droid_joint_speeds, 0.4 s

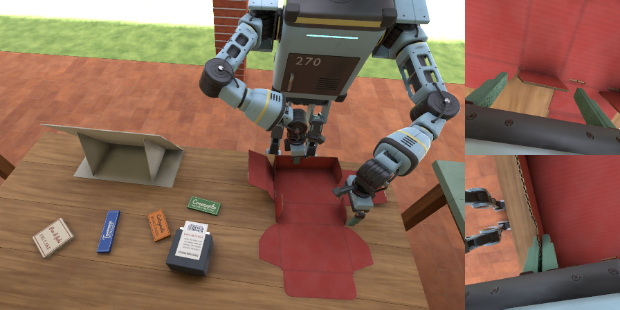R joints 101 25 -114 110 75 -57 -5, 382 -53 55, 2 18 -98, 100 7 4, 3. L joints 89 17 -89 64 77 -79 -38, 569 120 57, 0 -1 -100, -100 -8 0, 110. Torso joints 482. Base. Camera 1016 -225 867, -61 -8 -79, -13 99 0

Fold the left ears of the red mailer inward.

[0.00, 0.00, 0.00, 0.00, 0.00, 0.00, 0.00, 1.00, 0.02, 0.03, -0.07, 0.16, 0.02, 0.02, 0.14, 0.00, -0.001, 0.000, 0.000, 0.000]
